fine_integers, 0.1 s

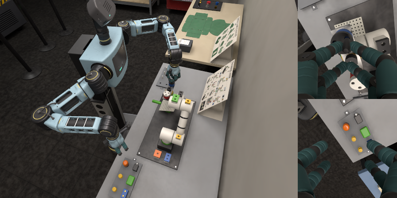R 220 -460 1075, 0 0 -100, 76 -64 0, 58, tips 18 -37 131, 19 37 131, -19 37 131, -19 -37 131. L 428 98 1025, -3 2 -100, 87 -49 -3, 7, tips 19 10 131, 19 -13 131, -19 -6 130, -19 6 130. Base. Camera 486 -736 1896, -17 58 -80, 98 21 -6
21988,-46038,107452,-28461,-13240,-79,5800,1847,-3716,13068,1857,3704,13060,-1857,3733,13054,-1857,-3707,13062,42829,9827,102549,-26823,-15729,190,678,1882,995,13074,1857,-1303,13092,-1857,-574,12982,-1857,569,12991,0,0,0

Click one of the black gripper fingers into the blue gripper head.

21974,-46025,107462,-28474,-13247,-70,5805,1847,-3771,13067,1857,3709,13065,-1857,3815,13058,-1857,-3773,13063,42784,9898,102407,-26823,-15731,193,0,1883,-1264,11773,1857,2151,10842,-1857,2431,10829,-1857,-2438,10839,1,-1,0
